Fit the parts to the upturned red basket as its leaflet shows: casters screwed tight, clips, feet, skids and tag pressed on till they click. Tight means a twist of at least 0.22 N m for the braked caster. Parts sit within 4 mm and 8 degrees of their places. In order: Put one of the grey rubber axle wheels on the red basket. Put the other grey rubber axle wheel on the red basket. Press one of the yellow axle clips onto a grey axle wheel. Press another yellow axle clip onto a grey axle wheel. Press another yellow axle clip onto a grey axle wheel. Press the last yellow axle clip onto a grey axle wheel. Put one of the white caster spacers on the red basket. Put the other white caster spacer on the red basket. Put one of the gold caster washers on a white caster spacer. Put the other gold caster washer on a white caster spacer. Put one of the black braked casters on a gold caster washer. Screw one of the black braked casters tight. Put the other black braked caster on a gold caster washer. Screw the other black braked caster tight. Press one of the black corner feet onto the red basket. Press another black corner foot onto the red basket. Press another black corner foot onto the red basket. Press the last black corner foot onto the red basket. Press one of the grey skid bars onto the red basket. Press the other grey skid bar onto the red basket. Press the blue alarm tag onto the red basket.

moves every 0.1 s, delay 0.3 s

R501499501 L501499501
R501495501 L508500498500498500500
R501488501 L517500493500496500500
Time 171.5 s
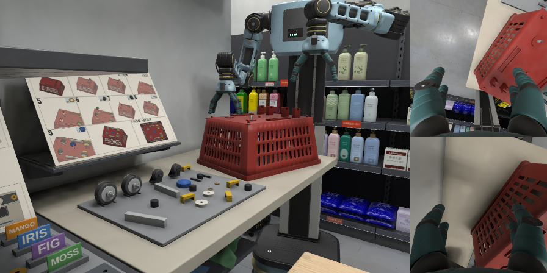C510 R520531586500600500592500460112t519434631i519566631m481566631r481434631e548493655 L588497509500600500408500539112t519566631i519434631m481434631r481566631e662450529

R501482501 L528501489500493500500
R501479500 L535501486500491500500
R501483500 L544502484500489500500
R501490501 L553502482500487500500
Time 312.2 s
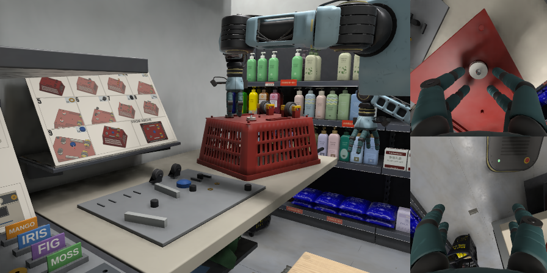C510 R660567553500600500414500449112t519434631i519566631m481566631r481434631e698537492 L525528538500600500503500600045t519530631i519469631m481474631r481525631e519469461

L500492499
L500488499
L501486499
L501488499
hold
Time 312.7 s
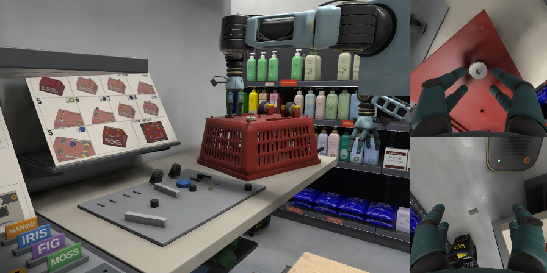C510 R660567553500600500414500449112t519434631i519566631m481566631r481434631e698537492 L525528538500600500503500600042t519529631i519471631m481472631r481528631e519469461

hold
L500499499
hold
hold
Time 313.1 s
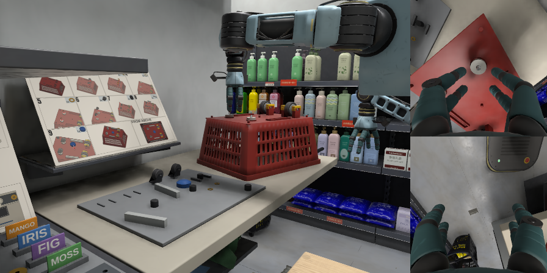C510 R660567553500600500414500449112t519434631i519566631m481566631r481434631e698537492 L525524538500600500502500600042t519529631i519471631m481472631r481528631e519467461

Lt500502500i500498500m500498501r500502500
Lt500511502i500489502m500489503r500511502
Lt500523503i500476503m500476503r500525503
Lt500531500i500468500m500467500r500533500
Lt500524498i500471498m500471498r500529498
Lt500517497
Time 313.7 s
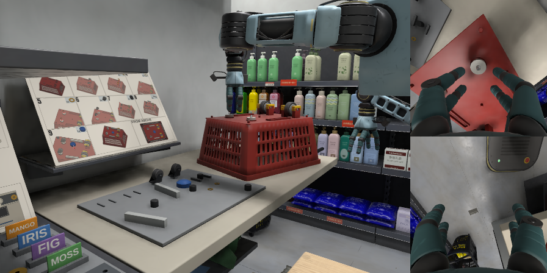C510 R660567553500600500414500449112t519434631i519566631m481566631r481434631e698537492 L525524538500600500503500600052t519535632i519466632m481467633r481533632e519467461

hold
Lt500504499
hold
L500500496t500488500i500511500m500511500r500488500
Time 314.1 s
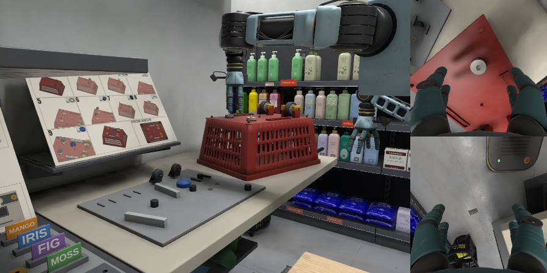C510 R660567553500600500414500449112t519434631i519566631m481566631r481434631e698537492 L525524538500600500503500600112t519564632i519436632m481436632r481564632e519467461

L497500491r500488500
L493501481t500488500i500510499m500510499r500489500
L488501469t500489499i500509499m500509499r500490499
L483503455t500489498i500510499m500510499r500490499
L479506443t500489493i500511498m500511497r500489496
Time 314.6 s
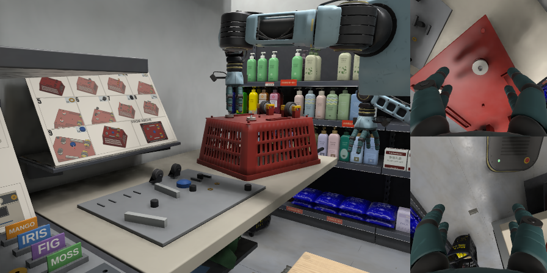C510 R660567553500600500414500449112t519434631i519566631m481566631r481434631e698537492 L524524536500600500503500600097t519556631i519443632m481443632r481556632e519467460

L476509436t500485485i500511492m500512491r500488488
L476512432t500484483i500514486m500515485r500483482
L477517432t500487486i500516483m500516483r500485484
L480522432t500491491i500513486m500513487r500488488
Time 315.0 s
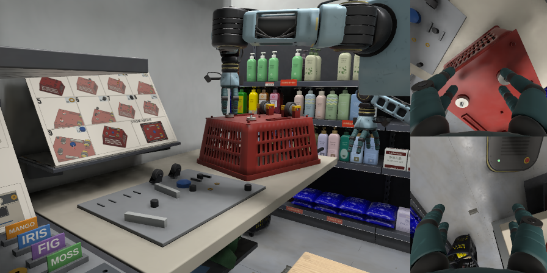C510 R660567553500600500414500449112t519434631i519566631m481566631r481434631e698537492 L518525521499600500503500600072t519542627i519454631m481454630r481544630e513468447

L484529435t500492495i500510489m500509490r500491492
L487536438t500497497i500509493m500508494r500492495
L491542441t500497499i500507496r500498497
L494546443t500498500i500503498m500503498r500498499
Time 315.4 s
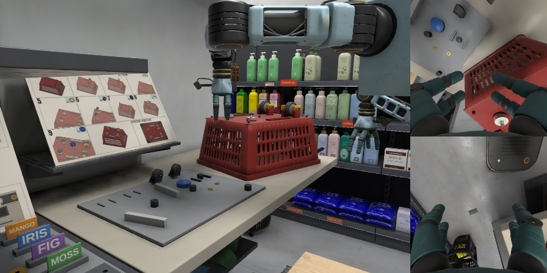C510 R660567553500600500414500449112t519434631i519566631m481566631r481434631e698537492 L509532497500600501502499600039t519526611i519471614m481472614r481527613e510471423

L496548446500500500500t500499500i500501499
L497550448t500498499i500503498m500503498r500496498
L498548452t500499500i500501500m500501500r500499500
L500544459t500498499i500503499m500503499r500498499
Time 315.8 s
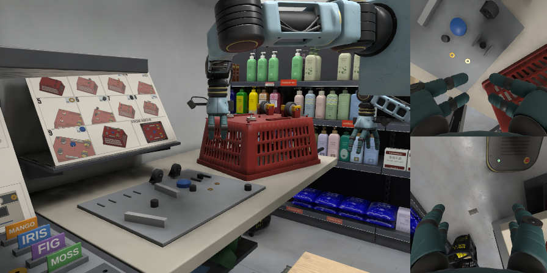C510 R660567553500600500414500449112t519434631i519566631m481566631r481434631e698537492 L506547477500600500503500600028t519522609i519478609m481477609r481523609e514473405

L500535470t500500501i500500501m500500501r500500501
L501525481
L501515489
L501507495
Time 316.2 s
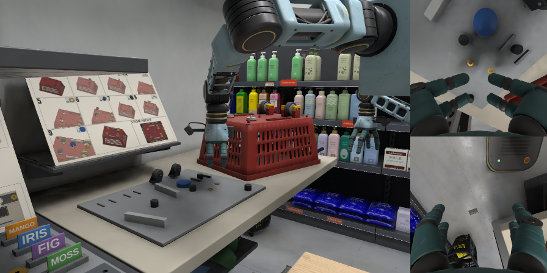C510 R660567553500600500414500449112t519434631i519566631m481566631r481434631e698537492 L505564461500600500503500600025t519520608i519479608m481479608r481521608e518474395

hold
hold
L501499499
hold
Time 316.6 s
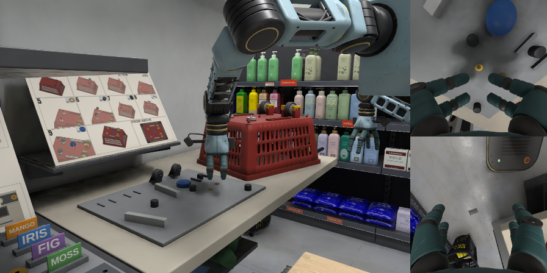C510 R660567553500600500414500449112t519434631i519566631m481566631r481434631e698537492 L504569457500600500503500600026t519521609i519479609m481479609r481521609e519474394

L501501499
L501506500
L501512500
L501517500
L501518500
L502515500
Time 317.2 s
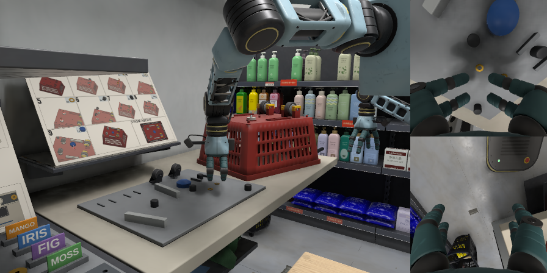C510 R660567553500600500414500449112t519434631i519566631m481566631r481434631e698537492 L504571457500600500503500600026t519521609i519479609m481479609r481521609e518474394

L502511500
L501508500
L501505499
L501503499
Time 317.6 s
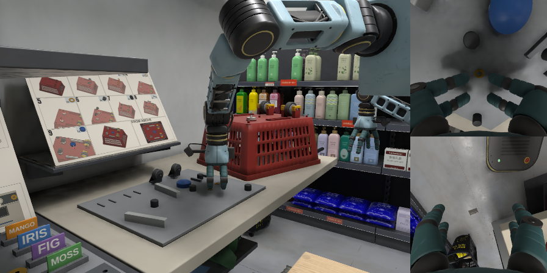C510 R660567553500600500414500449112t519434631i519566631m481566631r481434631e698537492 L505577457500600500503500600026t519521609i519479609m481479609r481521609e517475397

hold
hold
Lt500495500i500505500m500505500r500495500
hold
hold
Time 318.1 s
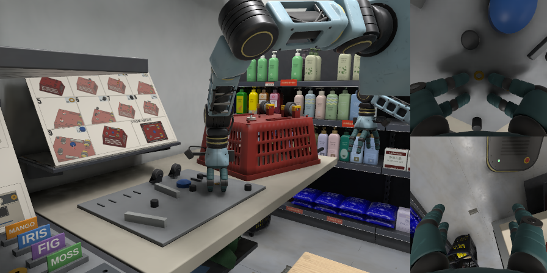C510 R660567553500600500414500449112t519434631i519566631m481566631r481434631e698537492 L505578457500600500503500600026t519521609i519479609m481479609r481521609e516476398

Lt500495500i500505500m500505500r500495500
Lt500495500i500505500m500504500r500495500
L501501499m500504500
Lt500496501i500504501m500504501r500496501
Li500504501m500504501r500496501
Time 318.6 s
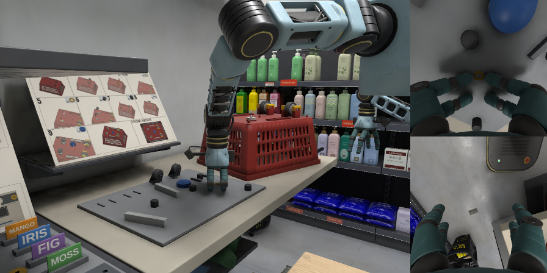C510 R660567553500600500414500449112t519434631i519566631m481566631r481434631e698537492 L505578457500600500503500600016t519516609i519484609m481484609r481516609e516476398

Lt500498499i500503499m500503499r500497499
Lt500496497i500507496m500506496r500493496
Lt500494495i500509493m500508493r500492493
Lm500507495r500493495
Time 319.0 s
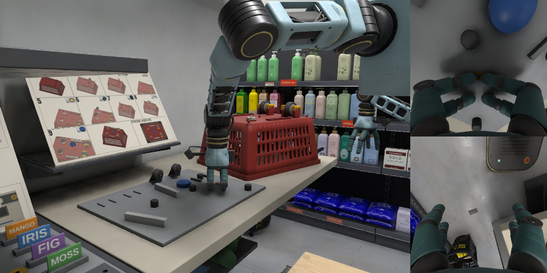C510 R660567553500600500414500449112t519434631i519566631m481566631r481434631e698537492 L505578457500600500503500600006t519511609i519489609m481488609r481512609e516476398

Lt500493496i500509494
hold
L501499499
L501495499
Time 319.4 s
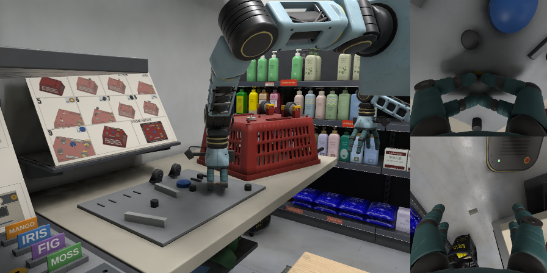C510 R660567553500600500414500449112t519434631i519566631m481566631r481434631e698537492 L505578457500600500503500600006t519511609i519489609m481494605r481506605e516476398

L501489500
L501484501t500494496i500509494m500502499r500498499
L503476504t500495497
L506466510i500508494
L510454517m500501500r500499500
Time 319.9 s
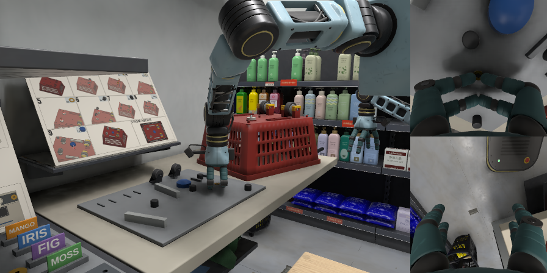C510 R660567553500600500414500449112t519434631i519566631m481566631r481434631e698537492 L505576457500600500503500600006t519510609i519488609m481494605r481506605e517476397

L513445523t500496498i500507495
L516439528
L518437532r500499499
L522439536t500497498m500500499
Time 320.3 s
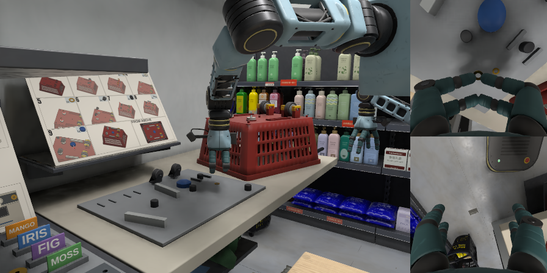C510 R660567553500600500414500449112t519434631i519566631m481566631r481434631e698537492 L507564461499600501502499600006t519510609i519488610m481493606r481506606e518474394

L525443540t500497498i500506496m500501500r500499500
Re500500499 L528451541e485495536
L529461541i500505497m500500501r500500501
L530471541
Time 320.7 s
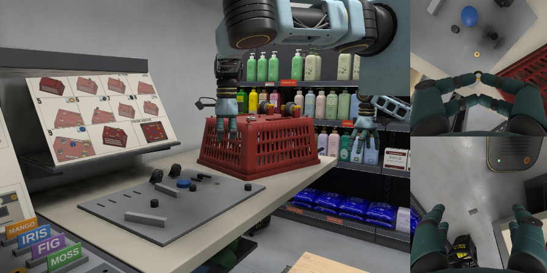C510 R660567553500600500414500449112t519434631i519566631m481566631r481434631e698537492 L513542473499600501502499600005t519510609i519489609m481493606r481506606e517472396

L531480541t500497499
L534485544
L539487549t500498499i500504498r500501500
L540489550m500499500
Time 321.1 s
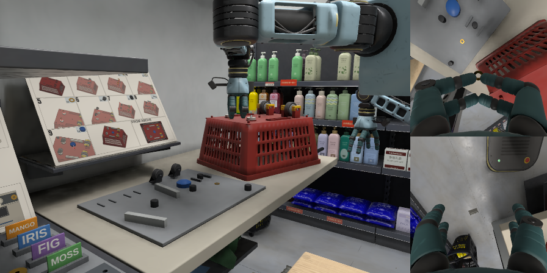C510 R660567553500600500414500449112t519434631i519566631m481566631r481434631e698537492 L523529487499600500502500600005t519510609i519489609m481493607r481507607e512471410

L537491546i500503498
L529495536m500498501r500501501e506495546
L520500524i500502499
L512502513
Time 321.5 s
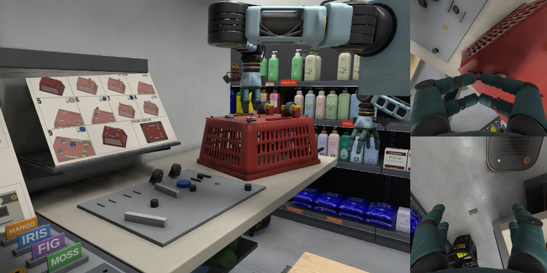C510 R660567553500600500414500449112t519434631i519566631m481566631r481434631e698537492 L536525504500600499502501600005t519510610i519489609m481492608r481508608e510469430

Li500503498
L502501501
Lm500501500
hold
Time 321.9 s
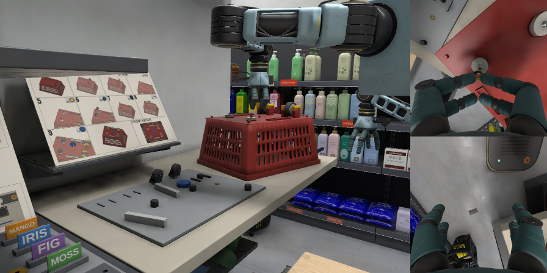C510 R660567553500600500414500449112t519434631i519566631m481566631r481434631e698537492 L543525513500600500502500600005t519510609i519489610m481491608r481508608e512468442

hold
L499505499
L497510499
L497513500m500499500
L498512500
L500510500t500499499
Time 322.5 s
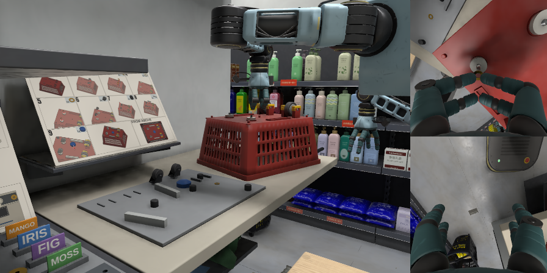C510 R660567553500600500414500449112t519434631i519566631m481566631r481434631e698537492 L543526513500600500502500600005t519510609i519489610m481492608r481508608e512468443

L500509499
hold
Lt500498499i500504498m500501499r500500499
Lr500499499
